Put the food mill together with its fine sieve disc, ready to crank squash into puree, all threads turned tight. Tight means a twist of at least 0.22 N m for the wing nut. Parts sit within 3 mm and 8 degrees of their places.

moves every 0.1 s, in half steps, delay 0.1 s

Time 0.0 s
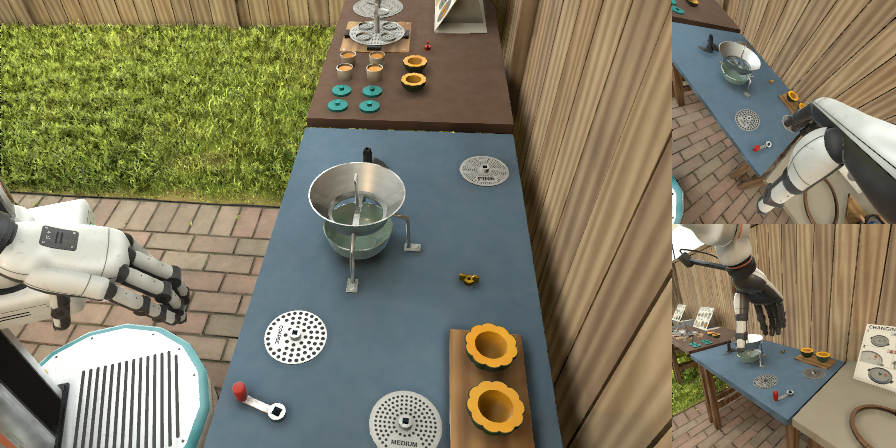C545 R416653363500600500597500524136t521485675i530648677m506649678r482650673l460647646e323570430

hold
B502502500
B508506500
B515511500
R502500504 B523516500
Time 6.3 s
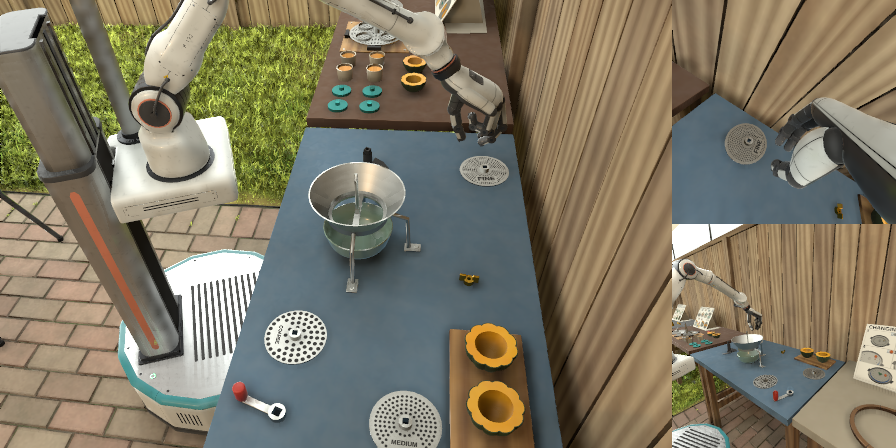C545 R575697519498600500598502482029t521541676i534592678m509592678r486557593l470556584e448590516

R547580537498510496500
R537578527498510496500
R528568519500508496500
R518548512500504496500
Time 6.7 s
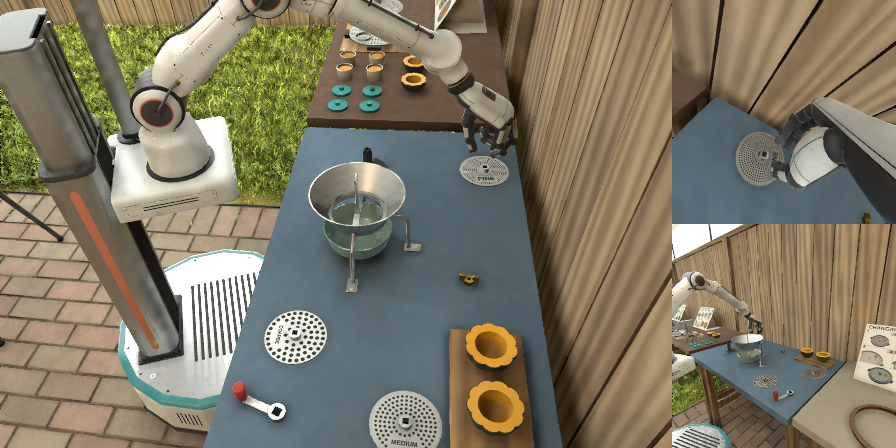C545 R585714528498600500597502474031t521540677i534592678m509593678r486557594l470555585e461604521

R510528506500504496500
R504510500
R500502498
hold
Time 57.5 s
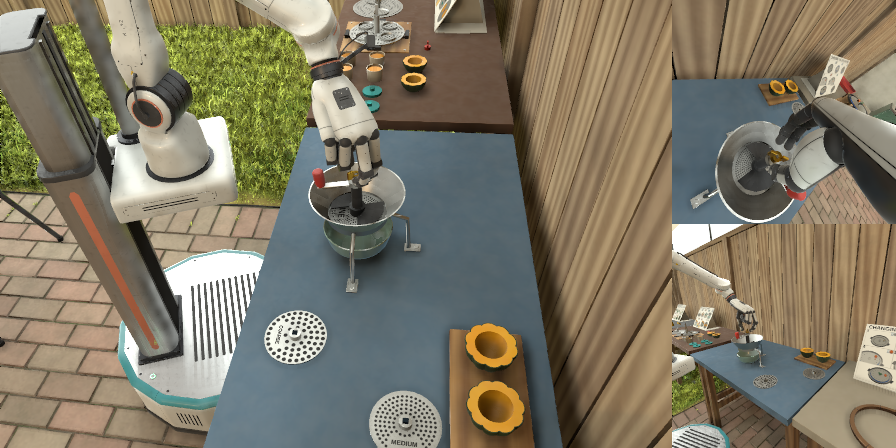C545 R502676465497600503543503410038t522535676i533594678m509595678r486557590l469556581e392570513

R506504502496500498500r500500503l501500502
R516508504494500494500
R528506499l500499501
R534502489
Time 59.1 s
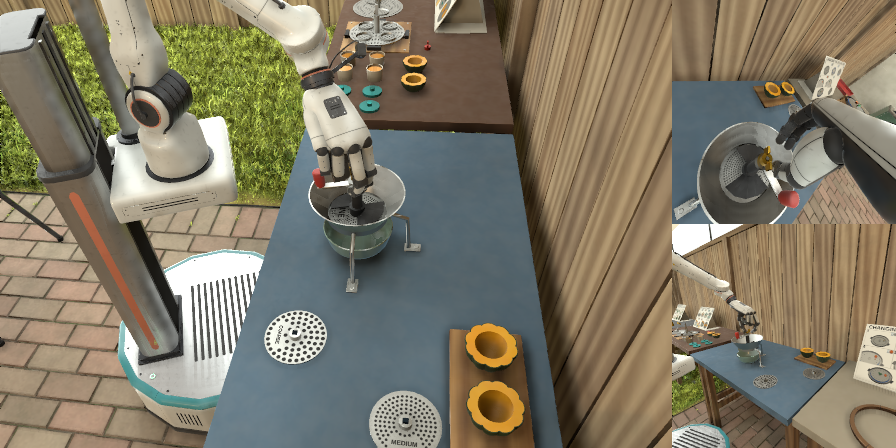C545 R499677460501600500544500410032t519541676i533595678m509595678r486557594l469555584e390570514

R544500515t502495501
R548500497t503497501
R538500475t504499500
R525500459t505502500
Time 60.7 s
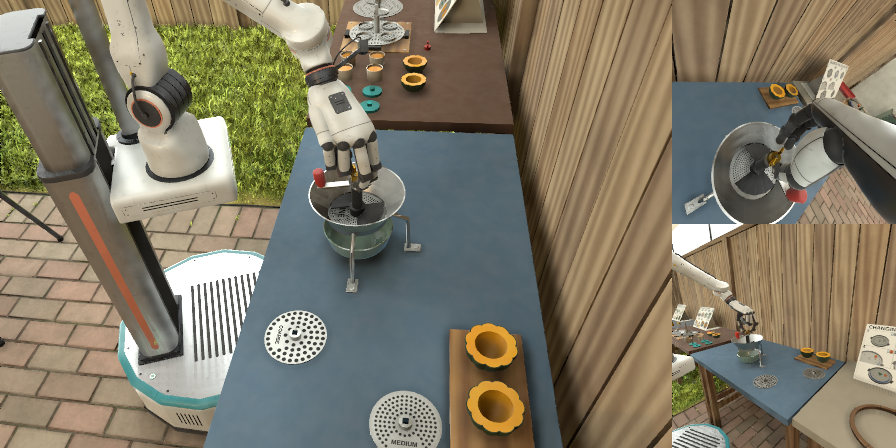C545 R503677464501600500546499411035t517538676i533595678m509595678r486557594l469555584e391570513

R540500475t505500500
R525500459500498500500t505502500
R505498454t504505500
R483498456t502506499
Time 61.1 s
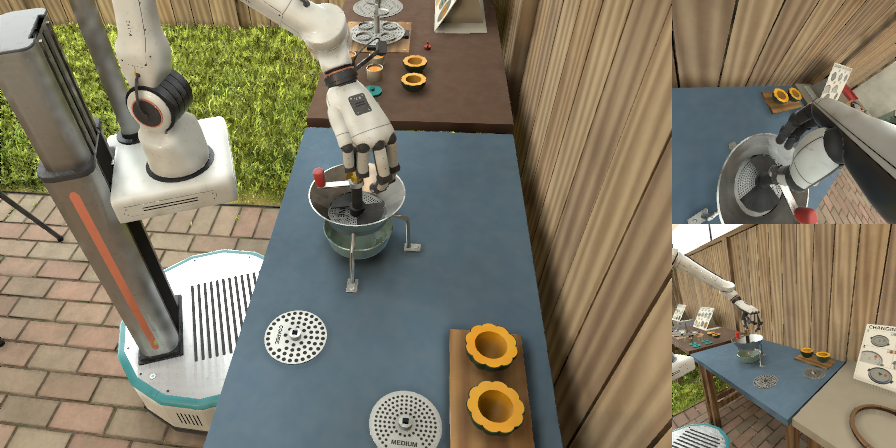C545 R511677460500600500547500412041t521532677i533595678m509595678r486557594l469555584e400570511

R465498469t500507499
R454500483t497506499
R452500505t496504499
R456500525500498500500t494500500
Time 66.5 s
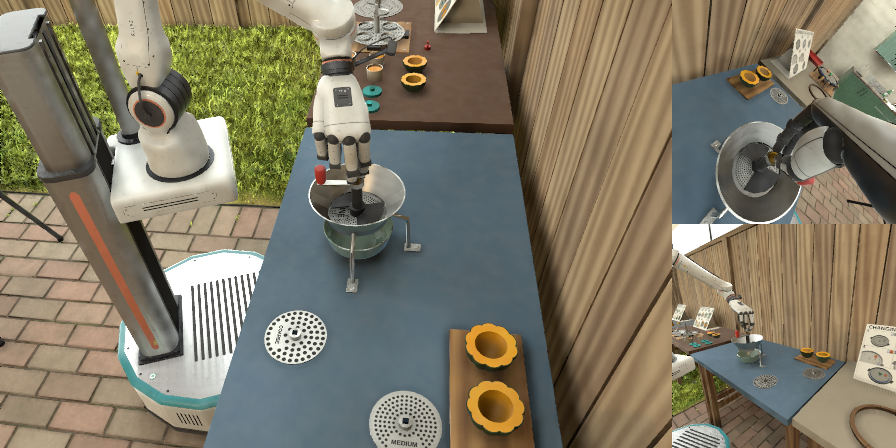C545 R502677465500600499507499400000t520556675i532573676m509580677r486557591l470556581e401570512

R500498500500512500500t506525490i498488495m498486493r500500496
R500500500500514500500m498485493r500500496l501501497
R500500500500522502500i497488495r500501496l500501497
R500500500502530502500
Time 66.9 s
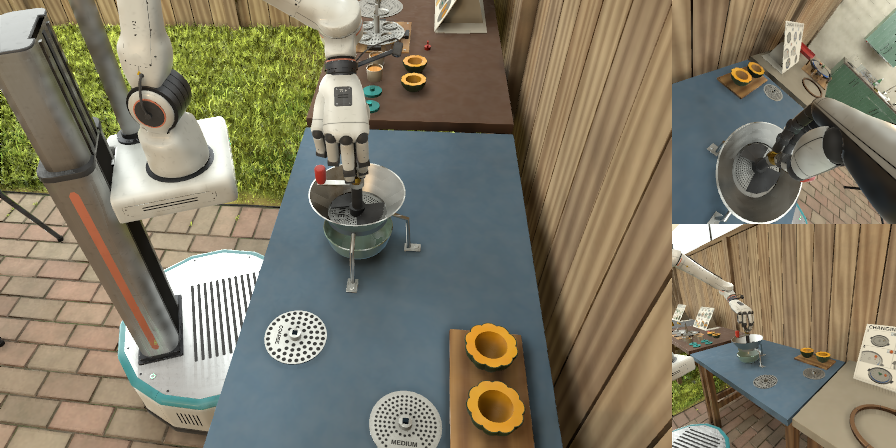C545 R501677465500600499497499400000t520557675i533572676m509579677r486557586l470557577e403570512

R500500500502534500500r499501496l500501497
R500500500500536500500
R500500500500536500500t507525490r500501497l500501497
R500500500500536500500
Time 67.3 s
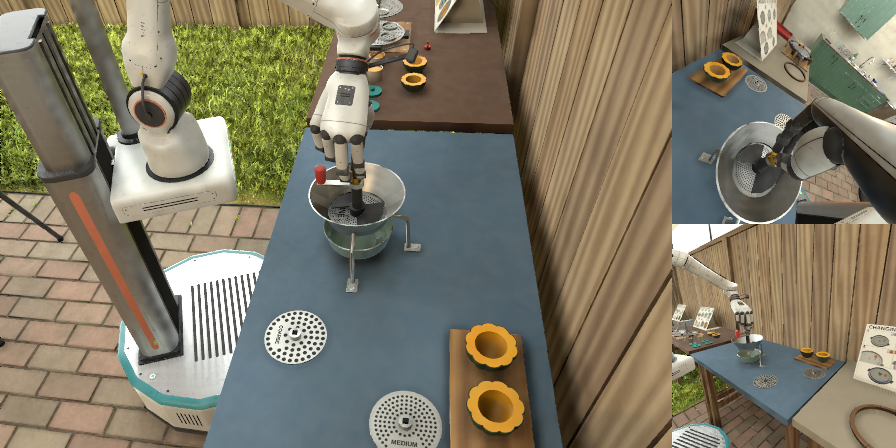C545 R501677465500600500471500404000t519557675i533572676m509579678r486558582l469559574e411572511

R500500500500536500500t508525490r500502498
R500500500500536502500
R500500500500536502500
R500500500500536500500
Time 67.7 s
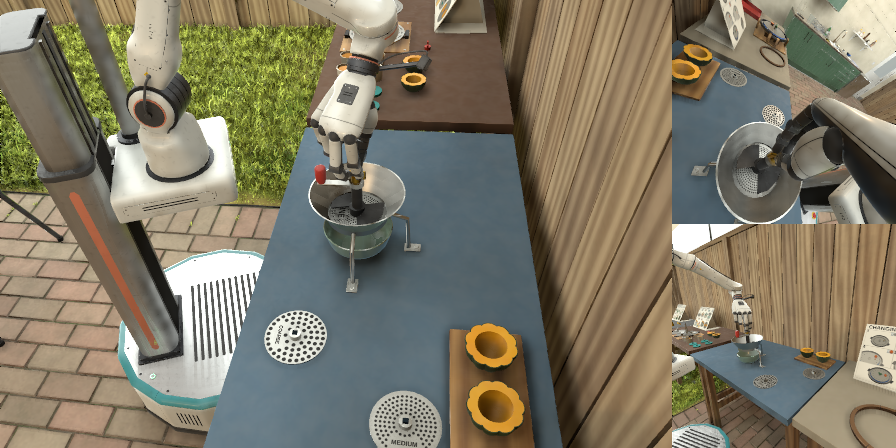C545 R501677465500600499447499415000t519557675i533571676m509580678r486560580l469559572e419574510

R500500500502536500500
R500500502502538500500
R500500502500538500500
R500500502500538500500t510525490m499483491r499501499
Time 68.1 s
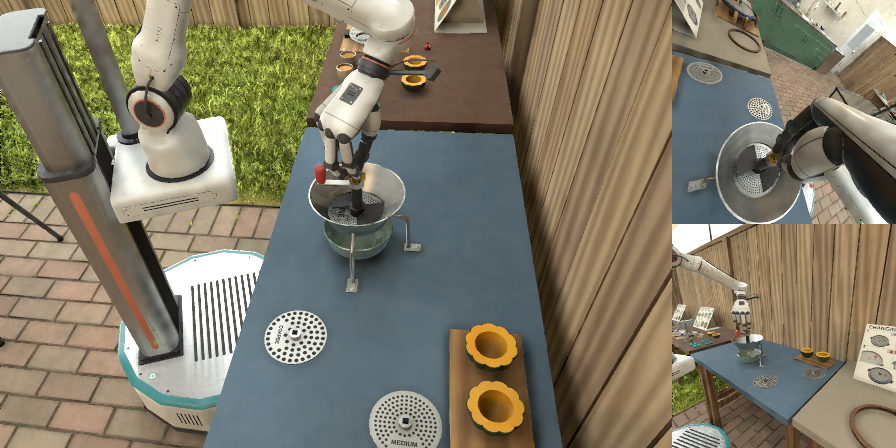C545 R501677465500600499427499432000t518557675i533571676m509581678r486560580l469559572e426577508

R500500502502538500500
R500500502502536498500t512525490m498482491
R500500502500536498500
R500500502500536500500
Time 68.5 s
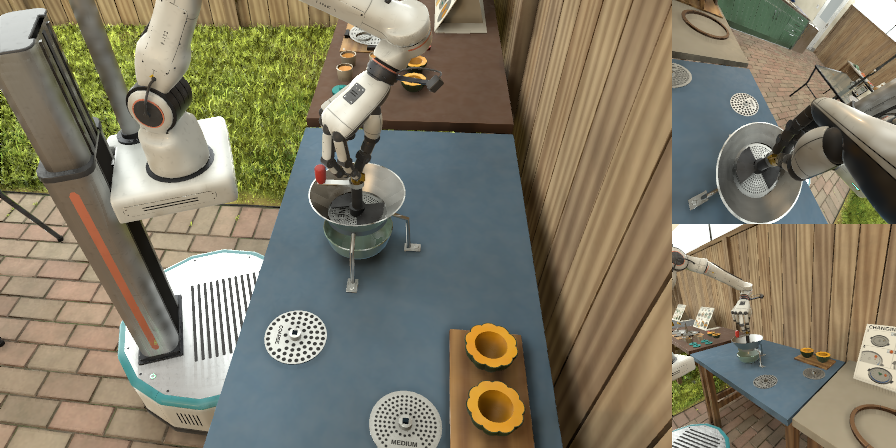C545 R501677465500600499412500453000t517557675i533570676m510582678r485561579l469559572e432580505

R500500502502524500500
Rt514524490m498480490
hold
hold
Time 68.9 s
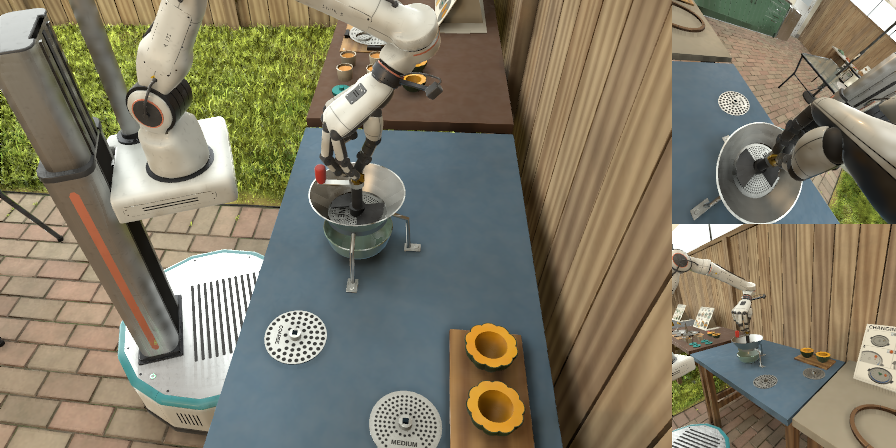C545 R501677465499600500406499465000t517557675i533570676m511582678r485561579l469559572e435582504

R498498500500500500500
Rt515524490
hold
Rt516525490i497490495
Rt510515495i498494497m498488494
R500498500500504498500t502503499i500499499m499498499
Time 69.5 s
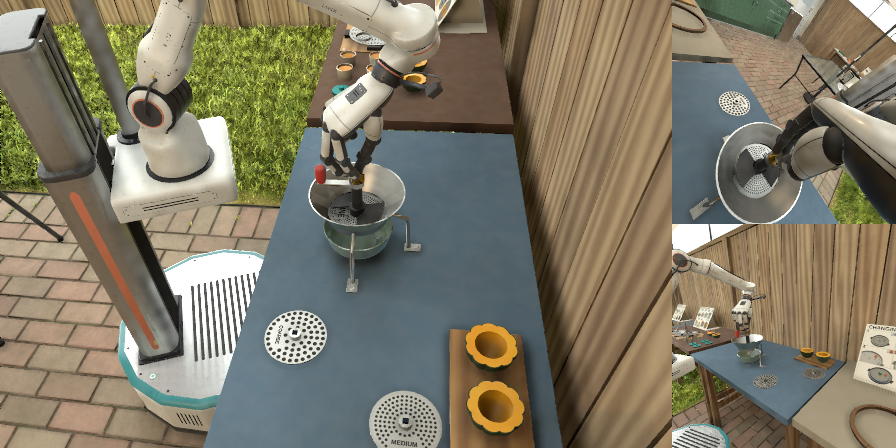C545 R501677465499600499407499464000t517557675i533570676m511582678r485561579l469559572e435582504

R500500502500506498500t500499500i500501500m500501500
Rt500498500i500501500m500501500
R500500500502502500500t501498500i500502500m500501500
Rt502497500i500503500m500501499
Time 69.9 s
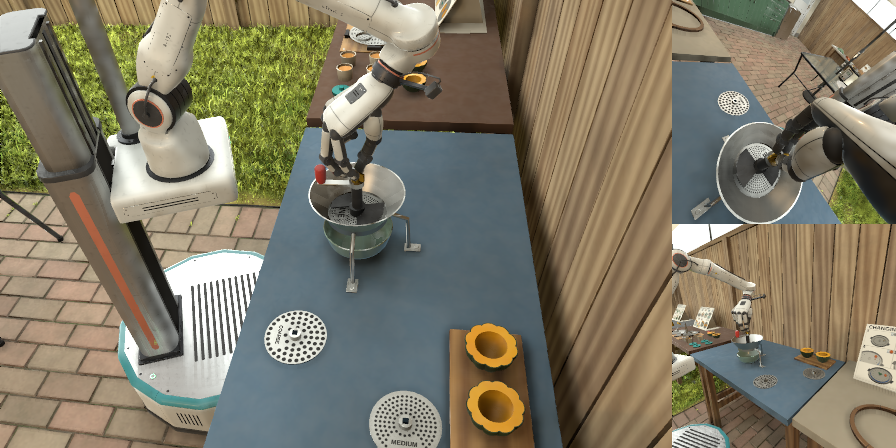C545 R501677465500600499406500466001t516555675i533571676m511585679r485561579l469559572e435582504

Rt503491501i501512501m499506499r501499502l500498503
Rt505483502i501517502m499512499r501499505l499499505
Rt505479501i500519501m498516499r501496507l500497508
Rt503488501i500514501m499508500r500498508
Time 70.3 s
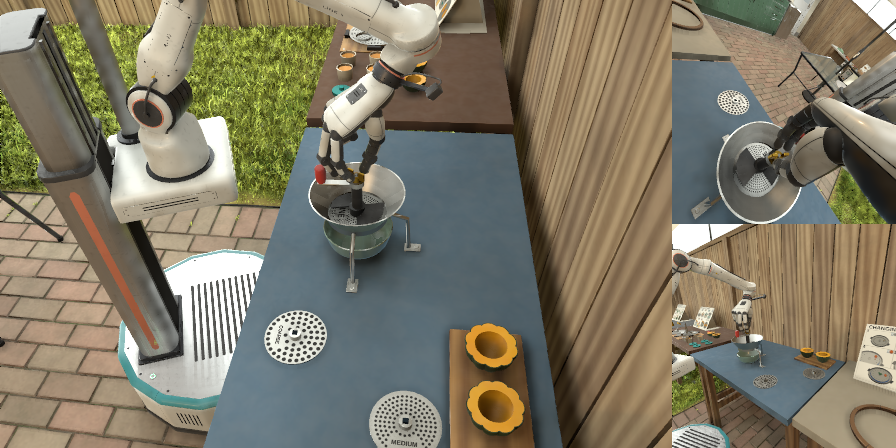C545 R501677465500600500406500466026t520542676i534586677m510594677r486559583l468558576e435582503

Rt501497500m499501501l501500504
Rm500497501r499500506l501500502
R498492500t500497500i500506500m500502500r499500503l501500502
R498476500t500493500i500508500m500506499r500500503l501500502
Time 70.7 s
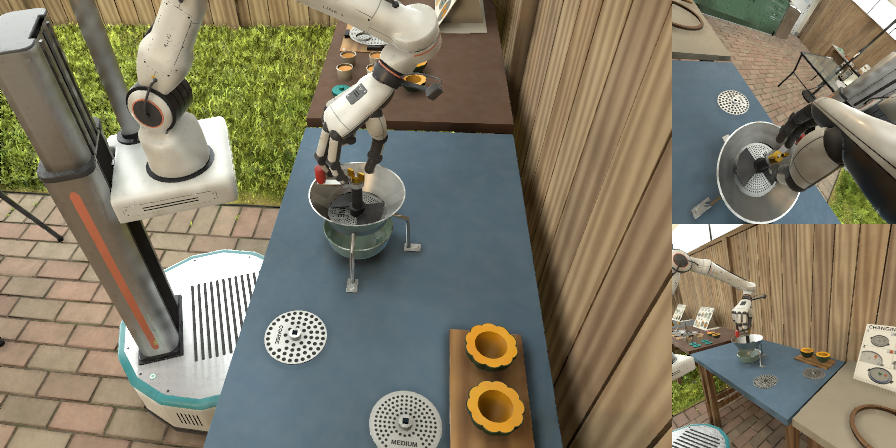C545 R501677465500600500406500466041t522535676i534597678m509598678r486557591l469556582e435582503

R496456502m500506500r500500502l501500502
R490436504502500498500
R480422506l500499501
R462420513l500499501
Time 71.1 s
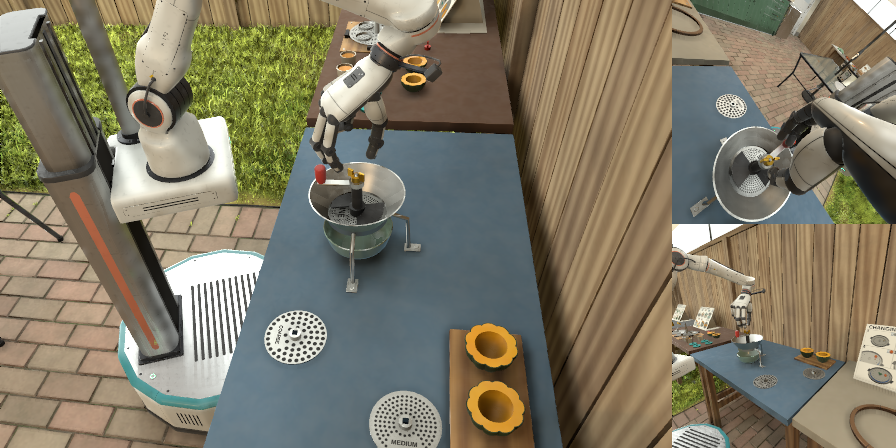C545 R500666466501600501406501466054t521529676i534604678m509604678r486557594l470556584e432580504

R450426521
R448436521
R456448517
R470464513
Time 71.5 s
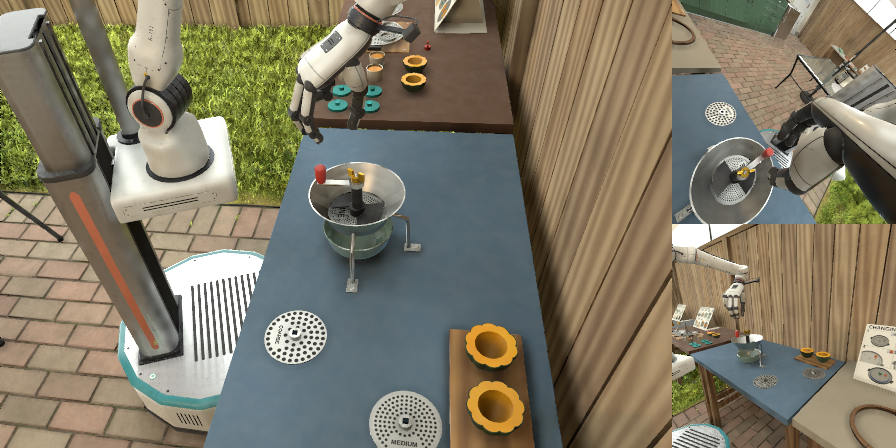C545 R490650469502600501406502465055t522528676i534604678m509604678r486557594l469555585e420575507

R482480506
R490492502
hold
hold
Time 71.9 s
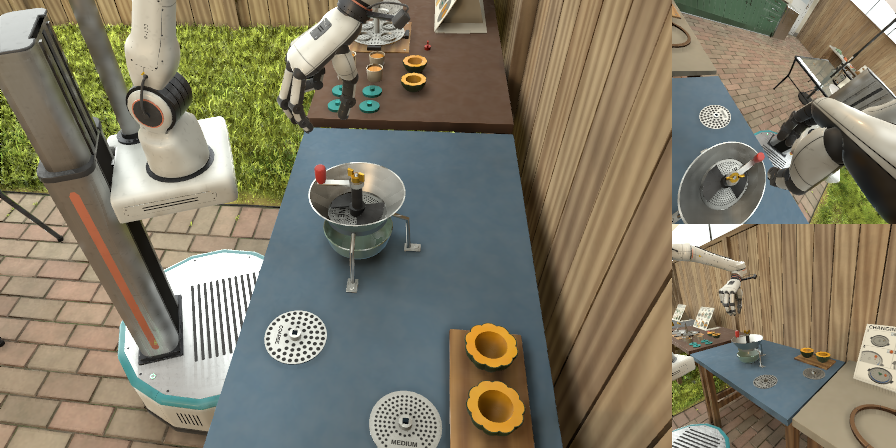C545 R487646470501600501406501466055t522528676i534604678m509604678r486557594l469555585e416573508

hold
hold
hold
hold
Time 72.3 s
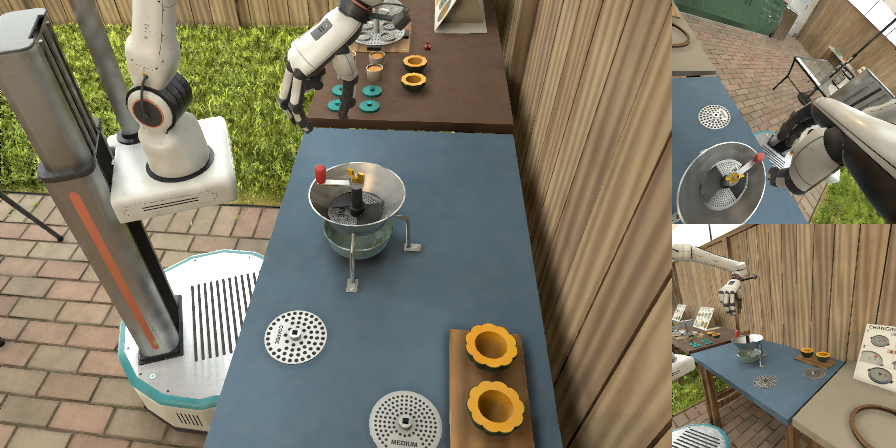C545 R487647470500600501406501466055t522528676i534604678m509604678r486557594l469555585e416573508

hold
hold
hold
hold
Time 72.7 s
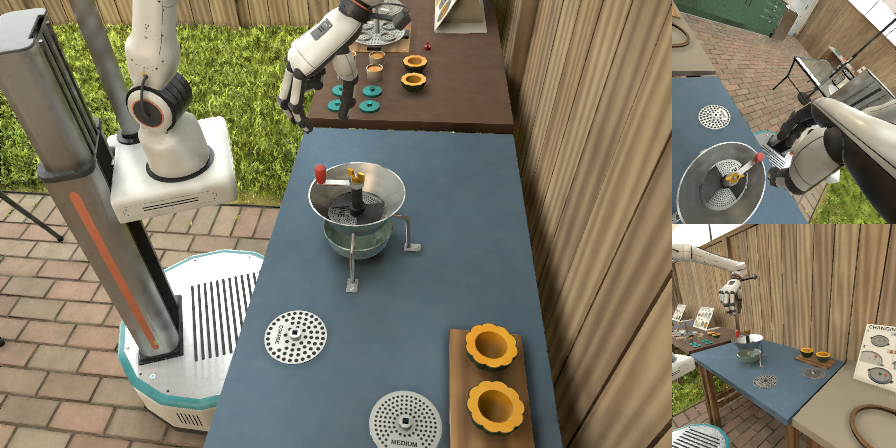C545 R487647470500600501406501466055t522528676i534604678m509604678r486557594l469555585e416573508

hold
hold
hold
hold
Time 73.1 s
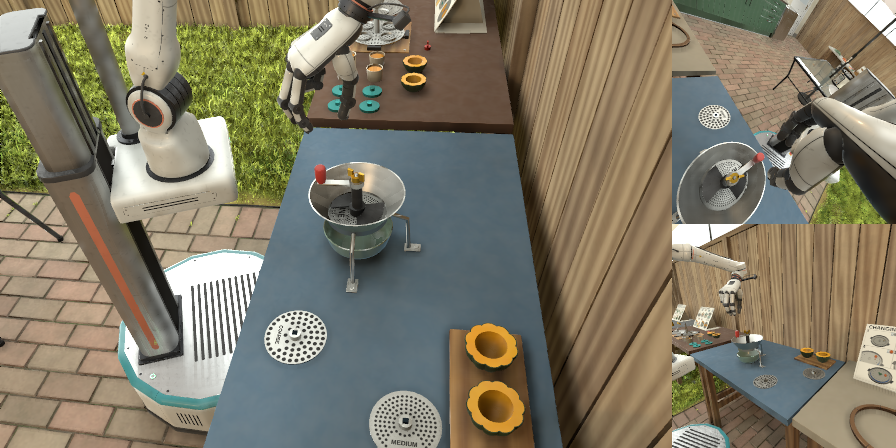C545 R487647470500600501406501466055t522528676i534604678m509604678r486557594l469555585e416573508

done
